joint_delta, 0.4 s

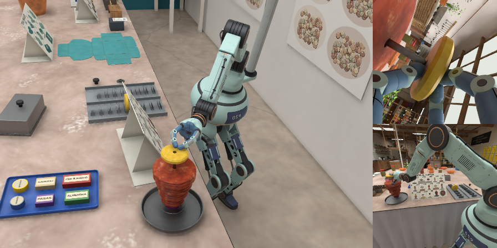R joints 55 39 94 7 -44 1, 407 -665 283, 50 -87 -7, 6 -5 100, 12, tips 0 -22 147, 7 7 144, -8 7 143. Torso joints 238. Base. Camera 1196 -1258 1060, -65 51 -56, 58 81 6

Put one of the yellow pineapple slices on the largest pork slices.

R499505499500495500488t500510496i497493497m504496497
